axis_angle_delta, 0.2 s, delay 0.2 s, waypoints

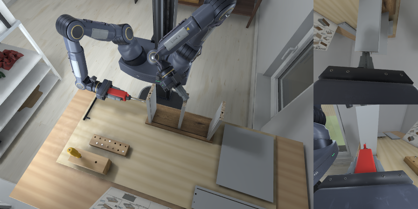R 384 -97 133, -1 99 -17, 100 1 2, 42. L 396 259 292, 43 75 -50, -87 49 0, 0. Base. Camera 856 282 988, -48 -17 -86, -31 95 -2

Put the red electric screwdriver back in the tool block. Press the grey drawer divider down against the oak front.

right position: 0.1 0.0 0.1; gripper: 3.2
left position: 0.2 0.1 -0.1; rotation: -1.00 -0.05 0.05 0.4; gripper: 0.5
base: 0.0 0.0 0.0
